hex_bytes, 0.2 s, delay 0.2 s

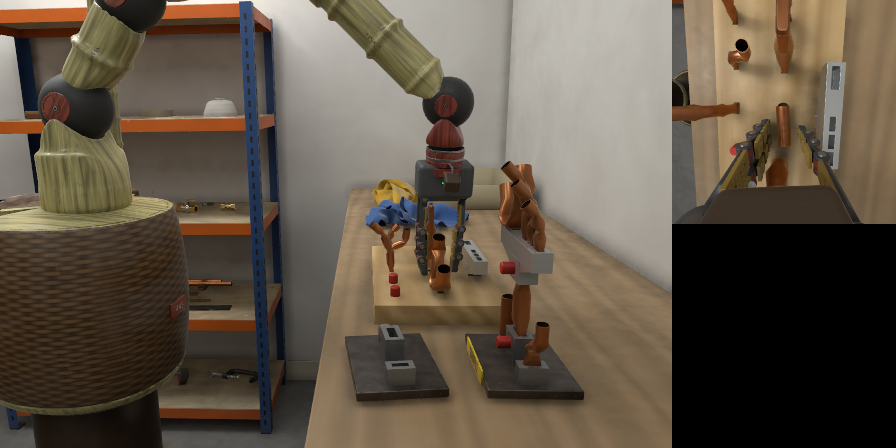R 179 281 946, -1 99 12, 100 1 1, 42. Camera 345, 0 22 98, 100 2 0

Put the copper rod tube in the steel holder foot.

802800833800800800ADB
